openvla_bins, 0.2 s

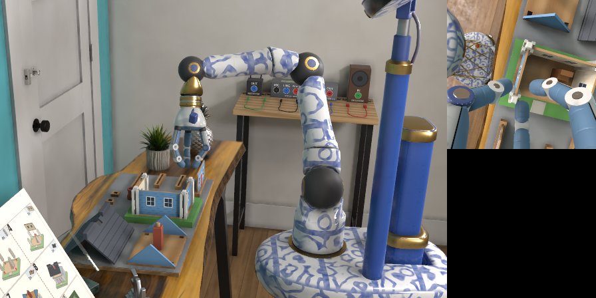R -95 37 1637, -4 100 -3, -93 -2 36, 23, tips 0 -20 147, 16 10 146, -16 10 146. Base. Camera 753, 3 -94 -34

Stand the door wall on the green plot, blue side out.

131 118 147 147 180 128 43 128 128 128 128 128 128 128 128 128 128 128 128
